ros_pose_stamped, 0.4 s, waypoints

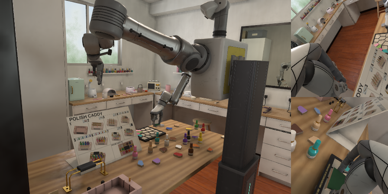R 519 -89 101, -1 2 -100, 3 100 2, 26, tips 14 20 134, 16 77 135, 7 49 68, -11 47 60. L 525 399 450, 2 -2 -100, -75 66 -3, 0, tips 17 -41 133, 20 -54 135, 7 -47 74, -11 -44 65. Base. Camera -398 973 579, 69 -70 -19, -71 -71 3
right_pose: {position: {x: 0.5187, y: -0.0892, z: 0.1009}, orientation: {x: -0.016, y: -1.000, z: -0.009, w: 0.006}}
right_gripper: {position: 0.0262}
right_thumb: {thumb_x: 0.0137, thumb_y: 0.0204, thumb_z: 0.1336}
right_index: {index_x: 0.0164, index_y: 0.0771, index_z: 0.1351}
right_middle: {middle_x: 0.0068, middle_y: 0.0485, middle_z: 0.0678}
right_ring: {ring_x: -0.0107, ring_y: 0.0470, ring_z: 0.0601}
left_pose: {position: {x: 0.5254, y: 0.3987, z: 0.4498}, orientation: {x: -0.412, y: 0.911, z: -0.012, w: 0.007}}
left_gripper: {position: 0.0000}
left_thumb: {thumb_x: 0.0170, thumb_y: -0.0408, thumb_z: 0.1335}
left_index: {index_x: 0.0200, index_y: -0.0536, index_z: 0.1352}
left_middle: {middle_x: 0.0072, middle_y: -0.0475, middle_z: 0.0740}
left_ring: {ring_x: -0.0107, ring_y: -0.0441, ring_z: 0.0655}
base: {forward: 0.0000, left: 0.0000, turn_left: 0.000}

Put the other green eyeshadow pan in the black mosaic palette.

right_pose: {position: {x: 0.5350, y: -0.0748, z: 0.0474}, orientation: {x: -0.018, y: -1.000, z: -0.009, w: 0.001}}
right_gripper: {position: 0.0110}
right_thumb: {thumb_x: 0.0126, thumb_y: 0.0344, thumb_z: 0.1312}
right_index: {index_x: 0.0179, index_y: 0.0632, index_z: 0.1321}
right_middle: {middle_x: 0.0068, middle_y: 0.0478, middle_z: 0.0682}
right_ring: {ring_x: -0.0107, ring_y: 0.0463, ring_z: 0.0604}
left_pose: {position: {x: 0.5253, y: 0.3981, z: 0.4500}, orientation: {x: -0.411, y: 0.911, z: -0.013, w: 0.007}}
left_thumb: {thumb_x: 0.0180, thumb_y: -0.0447, thumb_z: 0.1325}
left_index: {index_x: 0.0194, index_y: -0.0565, index_z: 0.1351}
left_ring: {ring_x: -0.0107, ring_y: -0.0441, ring_z: 0.0654}
